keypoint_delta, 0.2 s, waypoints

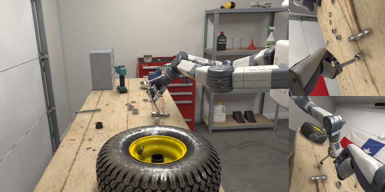R 134 316 1338, -29 82 -50, -42 -58 -70, 0, tips 21 44 80, 17 48 125, 6 43 74, -10 40 67, -22 38 59. L 35 382 1198, -46 72 -52, 55 -23 -80, 4, tips 17 -32 125, 17 -57 125, 7 -45 62, -10 -43 56, -22 -42 51. Base. Camera 511, -1 29 96, 100 2 0

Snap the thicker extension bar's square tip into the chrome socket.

R500500500t500500500i500501500m500500500r500500500l500500500 L500499500498501504503499497t501484495i502515494m500500500r500501500l501500500 B500500500
